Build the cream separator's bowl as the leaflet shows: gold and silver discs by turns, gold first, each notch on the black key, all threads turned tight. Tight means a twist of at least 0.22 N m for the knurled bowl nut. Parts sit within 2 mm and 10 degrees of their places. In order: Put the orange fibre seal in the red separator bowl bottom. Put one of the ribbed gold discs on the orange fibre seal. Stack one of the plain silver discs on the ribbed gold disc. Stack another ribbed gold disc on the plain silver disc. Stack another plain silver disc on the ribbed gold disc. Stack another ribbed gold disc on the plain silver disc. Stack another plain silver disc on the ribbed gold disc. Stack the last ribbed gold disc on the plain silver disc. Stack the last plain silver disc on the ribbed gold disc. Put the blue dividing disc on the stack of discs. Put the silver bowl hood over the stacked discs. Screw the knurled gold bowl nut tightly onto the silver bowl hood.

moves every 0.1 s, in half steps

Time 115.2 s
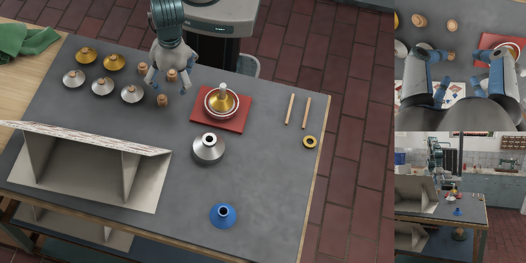C560 R482777451500600500558500418077t500452657i548500658m500548657r452500657e469683516

R403548516500510502500
R401548517500510500500
R401548517500512500500
R411552515500510500500
R427564512500508502500
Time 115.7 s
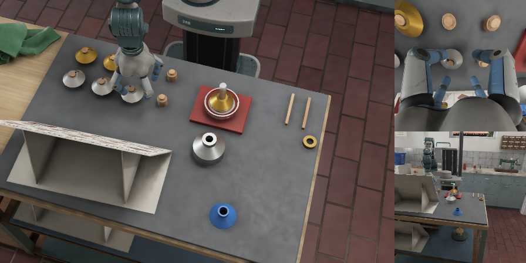C560 R457790456501600500550500413077t500452657i548500658m500548657r452500657e461685516

R451566508500506502500
R478558504
R494540501
R500518500498500500500
hold
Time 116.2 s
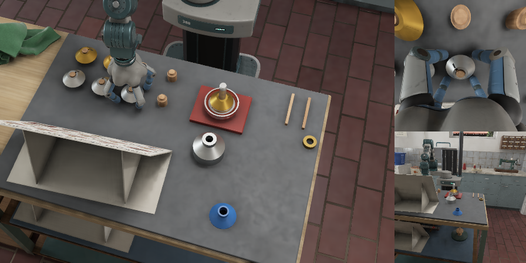C560 R453801457500600500548500412077t500452657i548500658m500548657r452500657e458689511

hold
hold
Rt500505500i494500500m500494500r506500500
Rt500511500i488500500m500488500r512500500
Rt500511500i488500500m500488500r512500500
Rt500501500i497500499m500498500r502500500
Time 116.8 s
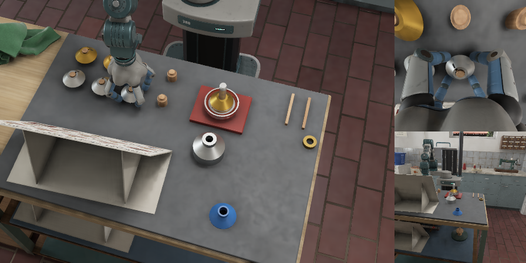C560 R453801457500600500548500412063t500459658i541500658m500541658r458500658e458689511

Rt500502499i493500498m500494498r506500498
Rt500506498i489500496m500489496r511500496
R500496500t500506498m500490497
R500472500r510500497e503498518
R506446499500502500500
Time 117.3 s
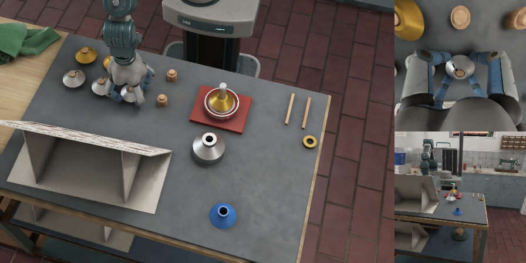C560 R453799456500600500548500412063t500459657i540500657m500541657r459500657e459689513

R534432496500510500500
R567434489500520500500
R588440483500526500500
R597446484500530500500
R598450481502530500500
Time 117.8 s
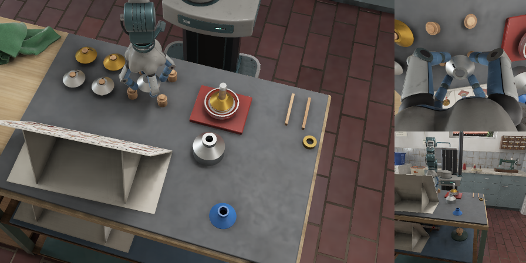C560 R469782454500600499532499405063t500459657i540500657m500541657r459500657e465684517

R600450481502530500500
R601450483500530500500
R599450483500530500500
R600454481500530498500e529508479
R602460481500530498500
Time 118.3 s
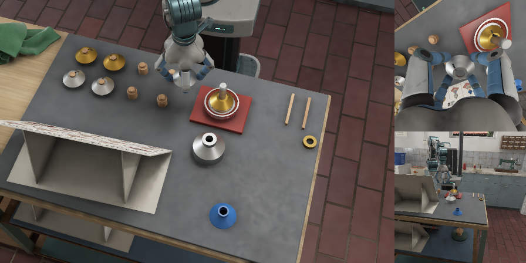C560 R493770449499600500507500400063t500459657i540500657m500541657r459500657e473683513

R606476482500530500500
R605494482500530500500
R583520486502524498500
R553534491500514498500
R523534494500506498500
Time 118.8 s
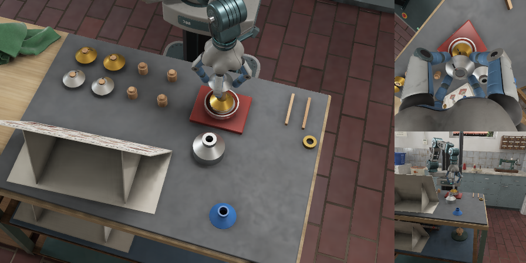C560 R518770444500600500482500402063t500459657i540500657m500541657r459500657e482686503

R508526499
R498516500
R498510500
R498508500
hold
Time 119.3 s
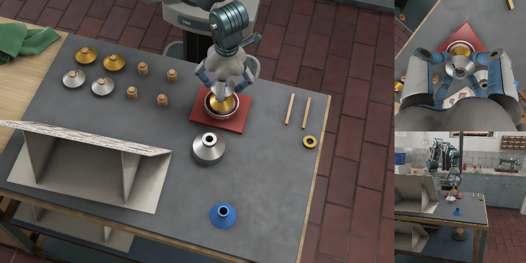C560 R519774444500600500481500402063t500459657i540500657m500541657r459500657e483687502

R500502500
hold
hold
hold
R500502500
hold
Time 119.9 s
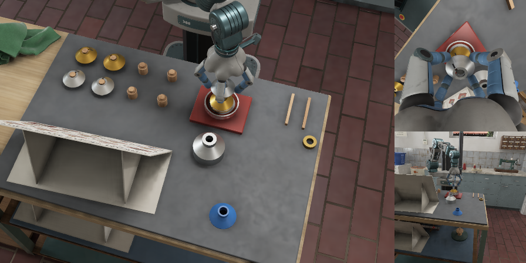C560 R520775444500600500481500402063t500459657i540500657m500541657r459500657e483687502

R500508500
R500512500
R500518500
R500522500
R500526500
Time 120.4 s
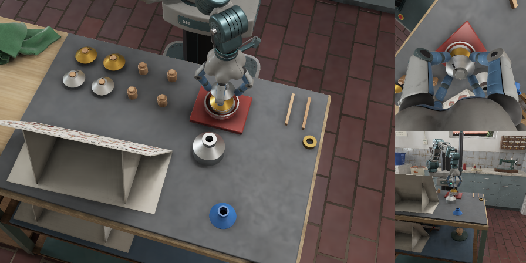C560 R520779444500600500481500402063t500459657i540500657m500541657r459500657e484688501

R500532500
R500544500e509520492
R500550500
R500538500
R500520500
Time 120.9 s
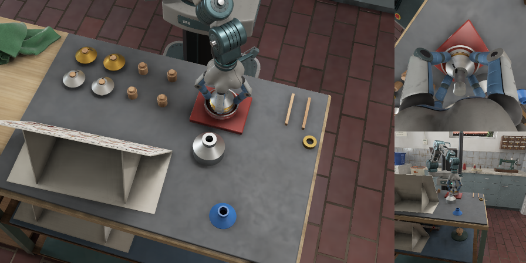C560 R520789444500600500481500402063t500459657i540500657m500541657r459500657e486692499

R500508500
hold
hold
hold
Rt500502500i495499499m500495499r505499499
Rt500499500i499500500m500499500r499500500
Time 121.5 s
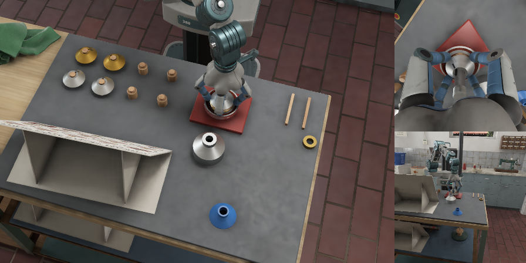C560 R520790444500600500481500402063t500459657i540500657m500541657r459500657e486692499

Rt500498500i502500500m500502500r498500500
Rt500496500i504500500m500504500r496500500
Rt500495500i507500500m500506500r495500500
hold
Ri503500500
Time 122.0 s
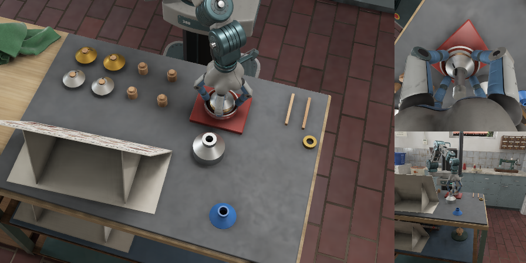C560 R520790444500600500481500402073t500454657i546500658m500546657r454500657e486692499

Ri501500500
R500486500
R500460500
R500430500
R500408500
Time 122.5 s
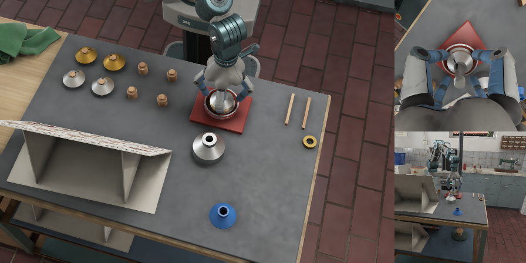C560 R520782444500600500481500402076t500453657i548500658m500547657r453500657e484690501

R485410507500496500500
R455430522500490502500
R427458537500484502500
R410486544500480500500
R404508547502478500500
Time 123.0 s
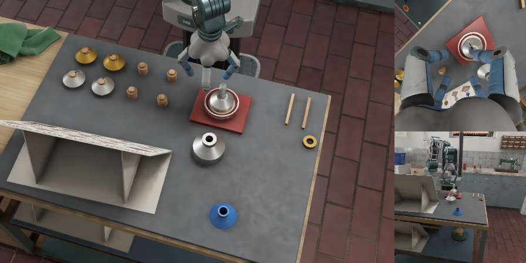C560 R507767450500600499492499400076t500453657i548500658m500548657r453500657e475682513

R404524547502478502500
R406530546500478502500
R406534546500478500500e474496553
R404534547502478500500
R406534546500478502500
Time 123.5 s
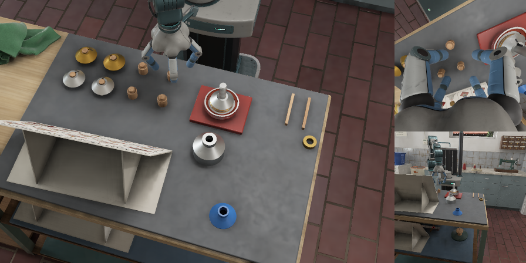C560 R482775463501600500512500401076t500453657i548500658m500548657r453500657e467680527

R408532544500478502500
R406532546500478500500
R404534547500478500500
R406534546500478502500
R408532546500478502500
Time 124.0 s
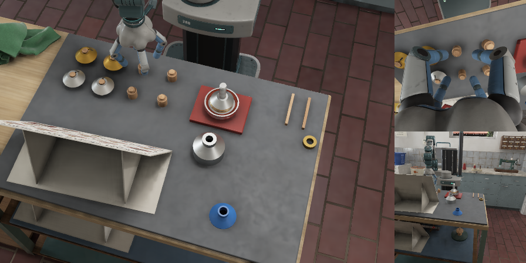C560 R460783474501600500530499405076t500453657i548500658m500548657r453500657e462679536

R406532546500478502500
R414540541500480500500
R427554535500482500500e477518494
R451560524500488502500
R478554514
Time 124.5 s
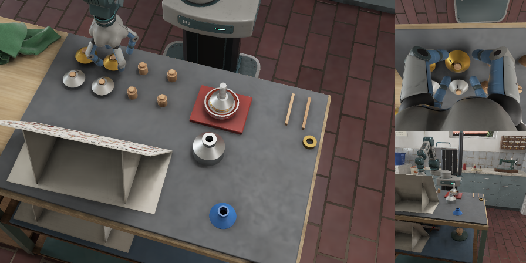C560 R437796486501600500548500412076t500453657i548500658m500548657r453500657e456682535

R496538501
R502518498
hold
hold
R500500500
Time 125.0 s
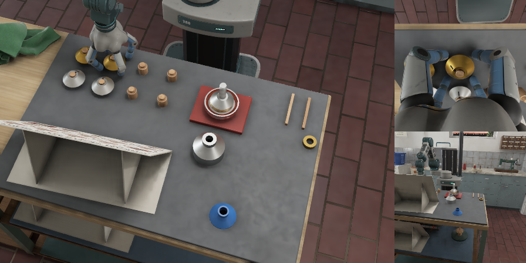C560 R437801486500600500548500412076t500453657i548500658m500548657r453500657e455684533

Rt500505501i494500500m500494500r506500500
Rt500511501i488500500m500488500r512500500
Rt500511500i488500500m500488500r512500500
Rt500502499i496500499m500496499r504500499
Rt500504498i492500497m500492497r507500497
